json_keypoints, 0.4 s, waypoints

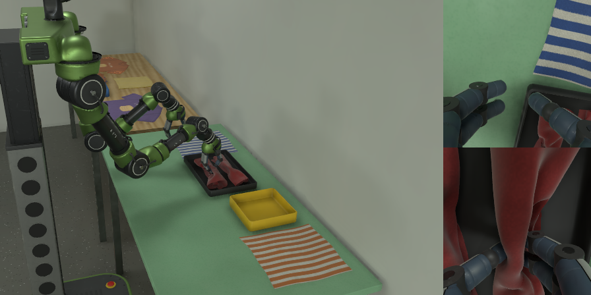R 617 23 30, 0 0 -100, -99 -13 0, 0, tips 0 -13 145, 12 1 146, -12 1 147. L 509 210 122, 0 0 -100, 99 12 0, 24, tips 0 21 145, 12 -20 147, -12 -20 147. Base. Camera -17 -1726 1014, 33 84 -43, 94 -35 3
{"right": {"points": [617.3, 23.4, 149.7, 627.3, 24.7, 29.7, 607.4, 22.1, 29.7], "thumb": [0.0, -13.4, 144.7], "index": [11.5, 1.5, 145.7], "middle": [-11.5, 1.2, 146.6]}, "left": {"points": [509.7, 209.8, 241.7, 530.9, 212.2, 121.6, 487.4, 207.1, 121.8], "thumb": [0.0, 21.0, 145.5], "index": [11.5, -19.8, 146.7], "middle": [-11.5, -19.9, 146.5]}, "base": [0.0, 0.0, 0.000]}

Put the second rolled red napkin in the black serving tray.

{"right": {"points": [617.2, 23.7, 149.6, 644.6, 27.1, 29.6, 589.9, 20.0, 29.6], "thumb": [0.0, -29.3, 145.2], "index": [11.5, 27.2, 146.5], "middle": [-11.5, 26.8, 146.7]}, "left": {"points": [510.2, 209.9, 241.4, 531.3, 212.4, 121.3, 488.1, 207.3, 121.5], "thumb": [0.0, 21.1, 145.4], "index": [11.5, -19.9, 146.6], "middle": [-11.5, -20.0, 146.5]}, "base": [0.0, 0.2, 0.000]}
